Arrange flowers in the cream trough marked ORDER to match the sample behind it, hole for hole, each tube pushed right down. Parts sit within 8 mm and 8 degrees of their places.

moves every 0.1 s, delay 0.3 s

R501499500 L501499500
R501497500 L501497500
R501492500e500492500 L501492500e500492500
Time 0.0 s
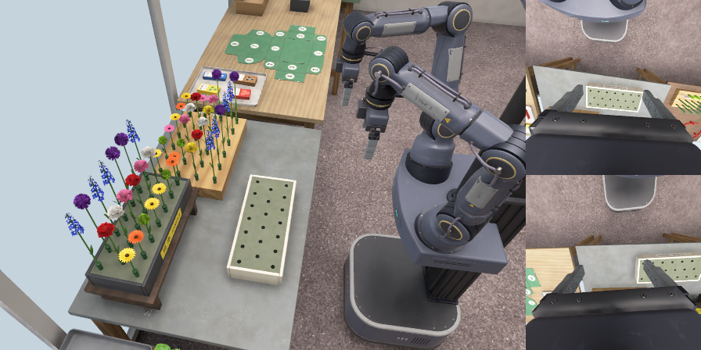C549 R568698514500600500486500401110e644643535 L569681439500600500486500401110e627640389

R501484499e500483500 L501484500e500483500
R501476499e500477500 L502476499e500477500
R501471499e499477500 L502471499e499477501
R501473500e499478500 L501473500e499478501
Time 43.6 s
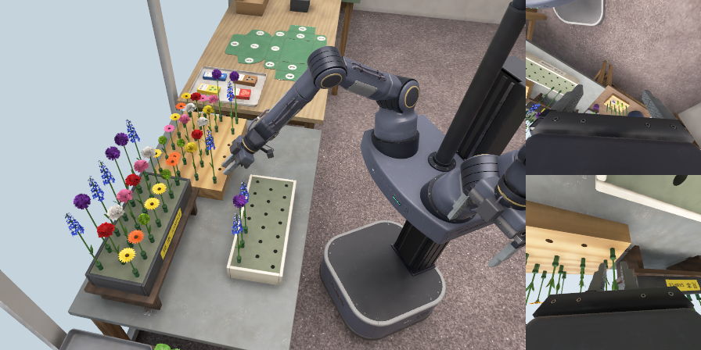C549 R465763487435575487519499402026e544653483 L606672357483598493536500407110e688626391

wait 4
R501499500
hold
R501499500
hold
hold
hold
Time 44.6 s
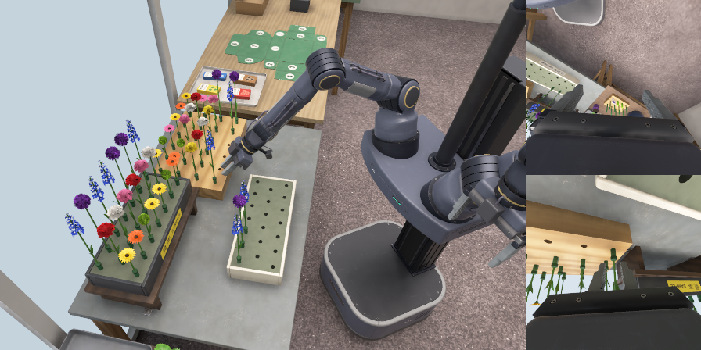C549 R465764487435575487519500402026e543654483 L606672357483598493536500407110e688626391

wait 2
R493508498
R485517497
R480524497e487529496
R479524497500500501489e487530497
R485518497
R492509499
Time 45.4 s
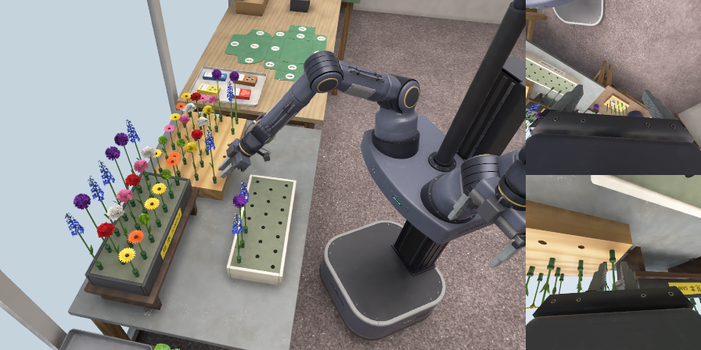C549 R462767486435575487519500402026e541657484 L606672357483598493536500407110e688626391

R497503500
hold
hold
hold
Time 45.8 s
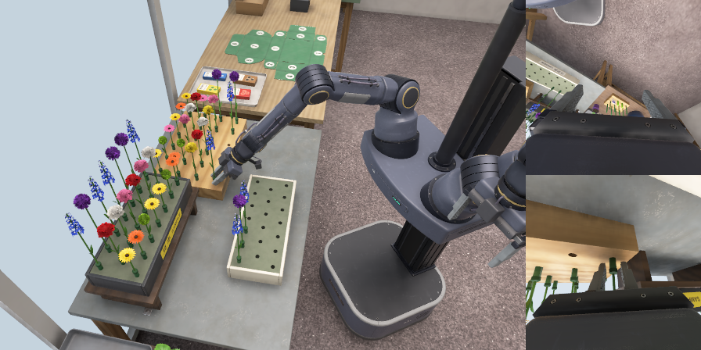C549 R455775485434574487519500402026e537666483 L606672357483598493536500407110e688626391

hold
hold
R501499501500500500497
hold
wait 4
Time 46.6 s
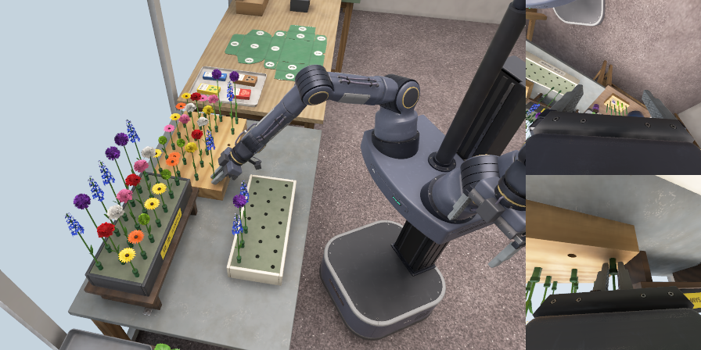C549 R455775485434574487519500402015e537667483 L606672357483598493536500407110e688626391

R501495500
R501487500
R500476500
R500468501
R501469501
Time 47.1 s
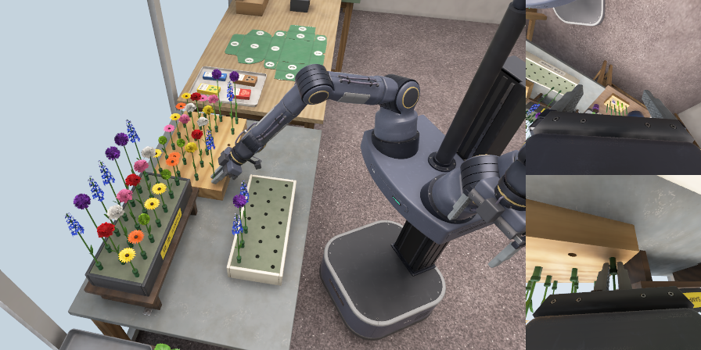C549 R455774485434574487519500402013e537666483 L606672357483598493536500407110e688626391

R501475501
R501485501
hold
hold
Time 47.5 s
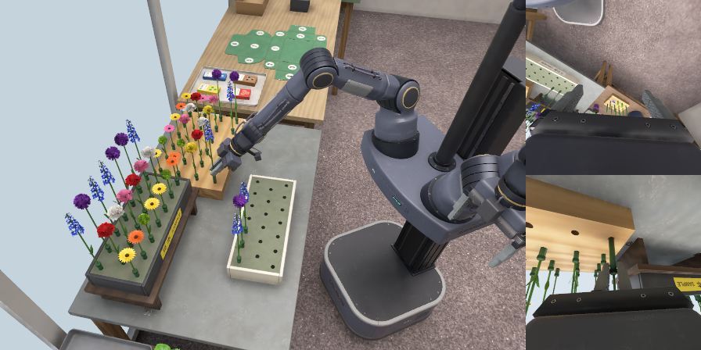C549 R455762485434574487519500402013e540657489 L606672357483598493536500407110e688626391

hold
R501492499
R504485497
R512480490500498500500
R522482481500496500500
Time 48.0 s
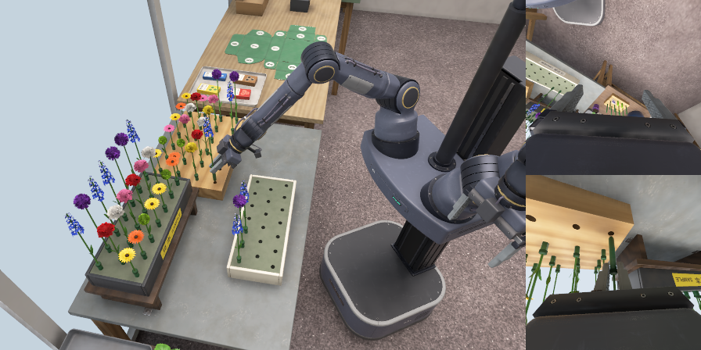C549 R455760485434574487519500402013e541654491 L606672357483598493536500407110e688626391

R531488469500494500500
R538495461500494500500
R539499458e530496450
R538499455e535499447
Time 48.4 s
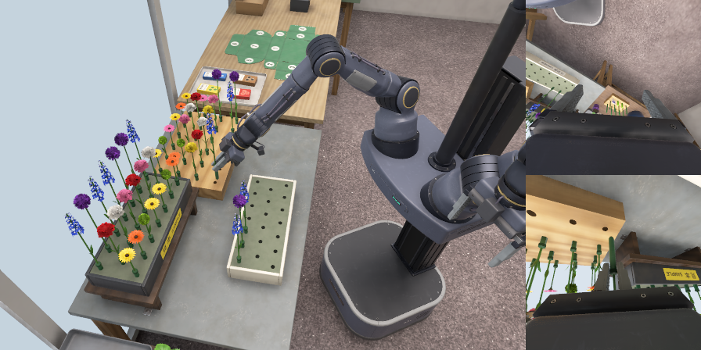C549 R459753481435574485522500402013e545647490 L606672357483598493536500407110e688626391

R535499454500501500500e537502451
R534499453500502500500e539504454
R529502458500504500500e537509458
R522507466500504500500
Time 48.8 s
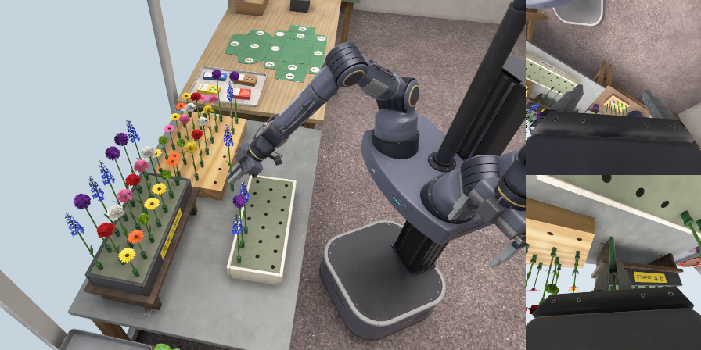C549 R474752464435574482527500404013e557644472 L606672356483598493536500407110e688626391

R513512478
R506514490500501500500
R501510500
hold
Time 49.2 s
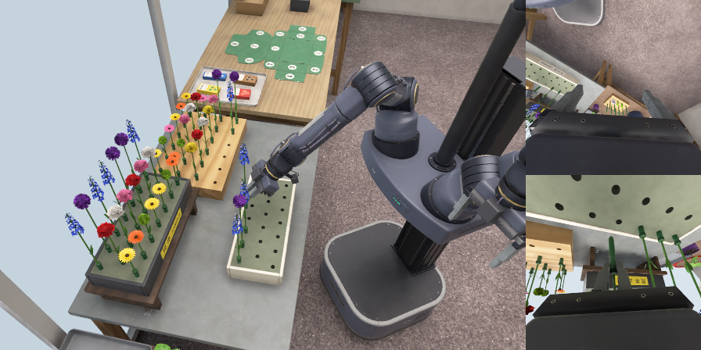C549 R486753446435574485523500403013e572648455 L607672356483598493536500407110e688626391

hold
hold
R501499501
hold
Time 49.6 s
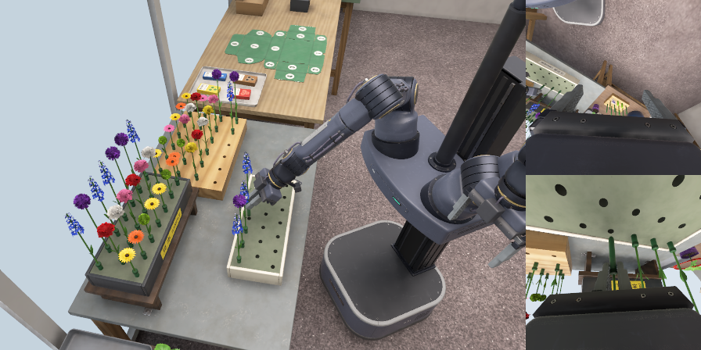C549 R487757443435574486522500402013e573652450 L606672356483598493536500407110e688626391

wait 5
R500499502
hold
hold
hold
R500502501
R500507502499500499500
R501514502
R501520502
